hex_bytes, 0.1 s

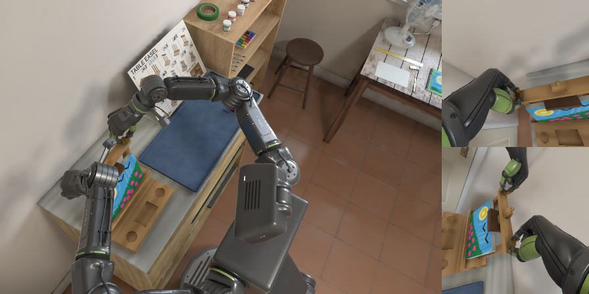R -232 929 601, -16 99 1, -82 -13 -56, 4, tips 13 32 124, 16 58 125, 6 43 73, -10 40 65, -21 39 58. L -312 927 428, 2 99 15, 99 0 -17, 4, tips 16 -33 124, 15 -61 126, 6 -44 74, -10 -40 65, -21 -39 59. Base. Camera 1276, 8 84 54, 100 -10 0

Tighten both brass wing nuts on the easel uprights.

80B804806847864A82FFF8008008008008008008008027F28008007F08018007F18028028087BE781A53FFF8008008008018107F9800800800800800800800800800800800800
